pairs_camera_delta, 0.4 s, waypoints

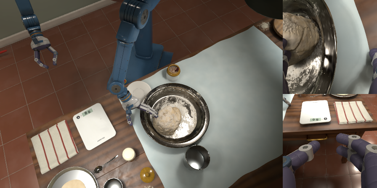R -485 -156 1009, 37 92 9, -91 38 -19, 26, tips 0 -25 145, 12 18 146, -12 18 146. L 7 130 992, 52 73 45, -85 37 39, 126, tips 0 77 144, 12 -77 145, -12 -75 146. Camera 997, -5 -44 -90

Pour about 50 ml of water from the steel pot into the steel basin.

R: position x=+0 y=+1 z=+0 grip=+2 thumb thumb_x=+0 thumb_y=+2 thumb_z=+1 index index_x=+0 index_y=+4 index_z=+1 middle middle_x=+0 middle_y=+4 middle_z=+1 | L: position x=+1 y=+1 z=+4 rotation rx=+0.5 ry=+0.9 rz=-0.2 thumb thumb_x=+0 thumb_y=+6 thumb_z=-3 index index_x=+0 index_y=+3 index_z=+1 middle middle_x=+0 middle_y=-6 middle_z=-4
